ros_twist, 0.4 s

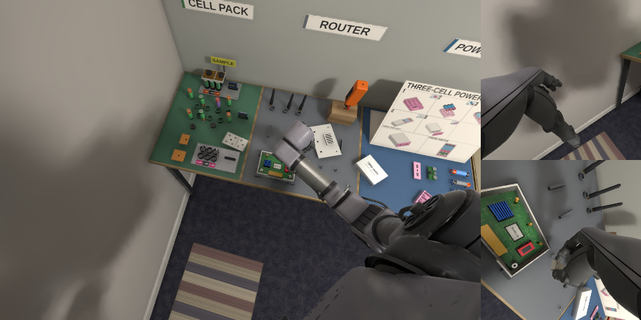R 286 -439 78, -59 -2 -80, 64 -62 -45, 6, tips 15 32 124, 22 61 125, 5 45 63, -12 43 55, -28 40 51. L 196 293 218, 22 -20 -96, -89 -45 -11, 96, tips 15 12 123, 26 -105 124, 5 -106 125, -16 -106 122, -40 -102 103. Base. Camera 202 -37 909, 27 -24 -93, -66 -75 0

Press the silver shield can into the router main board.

right_twist: {linear: {x: 0.074, y: 0.098, z: -0.003}, angular: {x: -0.49, y: -0.36, z: -0.41}}
right_gripper: {position: 0.000}
right_thumb: {thumb_x: 0.000, thumb_y: 0.000, thumb_z: 0.000}
right_index: {index_x: 0.000, index_y: 0.000, index_z: 0.000}
right_middle: {middle_x: 0.000, middle_y: 0.000, middle_z: 0.000}
right_ring: {ring_x: 0.000, ring_y: 0.000, ring_z: 0.000}
right_little: {little_x: 0.000, little_y: 0.000, little_z: 0.000}
left_twist: {linear: {x: 0.000, y: 0.000, z: 0.000}, angular: {x: 0.00, y: 0.00, z: 0.00}}
left_gripper: {position: 0.096}
left_thumb: {thumb_x: 0.000, thumb_y: 0.000, thumb_z: 0.000}
left_index: {index_x: 0.000, index_y: 0.000, index_z: 0.000}
left_middle: {middle_x: 0.000, middle_y: 0.000, middle_z: 0.000}
left_ring: {ring_x: 0.000, ring_y: 0.000, ring_z: 0.000}
left_little: {little_x: 0.000, little_y: 0.000, little_z: 0.000}
cmd_vel: {linear: {x: 0.000, y: 0.000}, angular: {z: 0.000}}
